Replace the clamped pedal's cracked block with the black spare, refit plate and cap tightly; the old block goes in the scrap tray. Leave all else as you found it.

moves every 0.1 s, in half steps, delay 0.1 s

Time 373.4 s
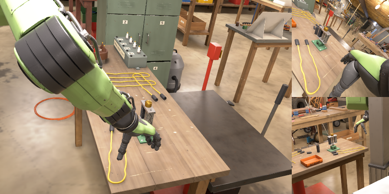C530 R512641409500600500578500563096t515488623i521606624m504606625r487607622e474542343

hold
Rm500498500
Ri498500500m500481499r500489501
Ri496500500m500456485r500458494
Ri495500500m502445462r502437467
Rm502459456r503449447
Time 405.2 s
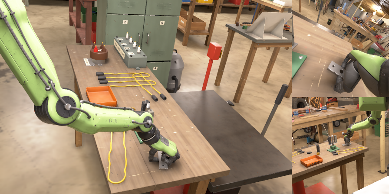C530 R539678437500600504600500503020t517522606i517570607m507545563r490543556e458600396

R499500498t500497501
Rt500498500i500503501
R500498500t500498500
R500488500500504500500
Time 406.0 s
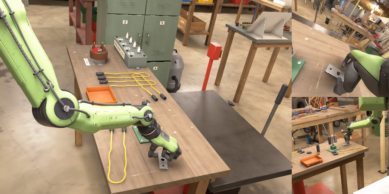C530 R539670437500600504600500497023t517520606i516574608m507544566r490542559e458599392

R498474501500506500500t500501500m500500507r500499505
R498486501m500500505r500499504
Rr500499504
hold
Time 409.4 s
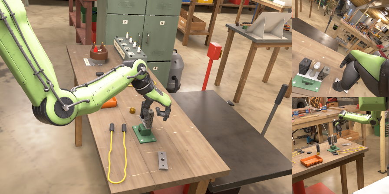C530 R528641459500600499599500517032t516513624i515578625m506543575r490540566e456601398

R484476532498488501500i500495500
R486480528498488501500t500504500i500495500
R488484524500490500500t500504500i500496500
R490488520500490500500t500504500
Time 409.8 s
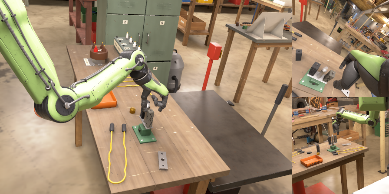C530 R525636465500600498597500525025t516518624i515572625m507543574r490540566e456602402

R493494515500492500500t499504500
R495500511500494500500t499504500
Ri500496499m500500499r500500499
Rt500501500i500499500m500501500
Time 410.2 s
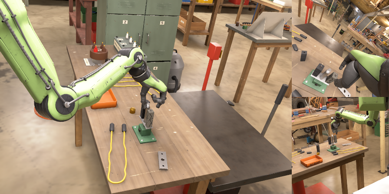C530 R524636467501600498596500529019t515522624i515569625m507543574r490541566e455602403

R498500501t500501500
hold
Rr500500501
R500510500500498500500
R498524501500496500500
R498534501500496500500
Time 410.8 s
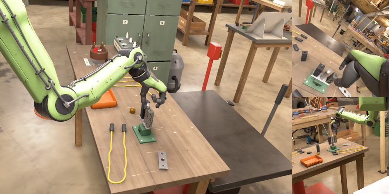C530 R524637467501600498595500530019t515523624i516570626m507544574r490540566e454602403

R501536502500494500500t500502500i499498500
R501534502t500505500i499495500
R498526501500496500500i500495500
R498516501t500505500i500494500
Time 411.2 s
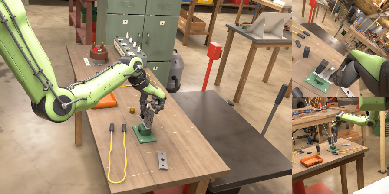C530 R524645468501600497594500534015t515526624i515567626m507544574r490540566e453603404

Rt500504500i501494500
Rt500504500i501494500
Rt500501500i501496499
Rt502518494i503480492m500500498r500500498
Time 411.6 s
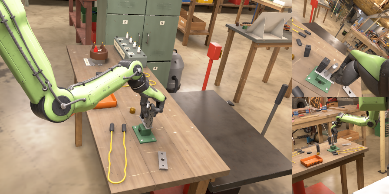C530 R524646468501600498594500534009t515529625i516563626m507544574r490540566e453603404

R499500498t504533485i506466483m500500497r500500497
Rt506541478i509459476m500500497
Rt505540479m500500497r500500497
Rt505540479i509459476m500500497r500500497
Ri509459475m500500497
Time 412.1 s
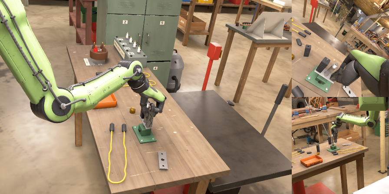C530 R524646468501600498594500534006t516532624i515562625m507544571r490541563e453603403

R500496500m500500497r500500497
R500486500500502500500
R500476500m500500497r500501497
R498468501500504500500
